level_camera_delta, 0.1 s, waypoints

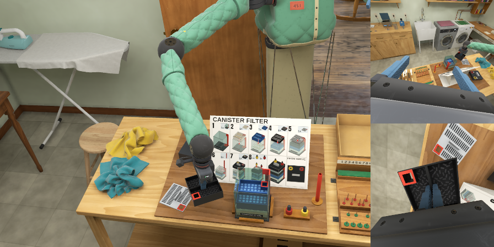R -101 1229 1060, -9 100 -2, -27 -1 96, 6. L 610 688 1330, -48 43 -76, -80 14 59, 110. Base. Camera 1394, -9 64 76, 99 14 0

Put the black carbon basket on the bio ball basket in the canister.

R520450500502431500495 L500500499500500500500 B500500500
